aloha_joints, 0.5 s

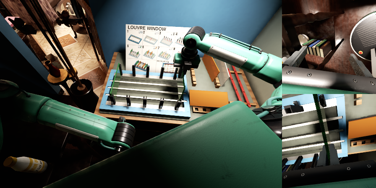R joints 33 69 -37 115 76 -96 66, 471 -413 189, -5 3 -100, -49 -87 -1, 6. L joints 77 4 -120 123 -111 100 -97, 298 65 90, 16 46 -87, -66 -61 -44, 110. Torso joints 793. Base. Head -24 56. Camera 121 -31 712, 52 -22 -83, -40 -92 0
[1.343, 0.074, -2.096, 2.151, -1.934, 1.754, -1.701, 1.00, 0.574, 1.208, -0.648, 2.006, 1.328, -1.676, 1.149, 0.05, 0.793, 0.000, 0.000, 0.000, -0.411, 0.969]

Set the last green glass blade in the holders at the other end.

[1.343, 0.074, -2.096, 2.151, -1.934, 1.754, -1.701, 1.00, 0.486, 1.208, -0.685, 2.026, 1.203, -1.555, 1.172, 0.00, 0.793, 0.000, 0.000, 0.000, -0.412, 0.968]
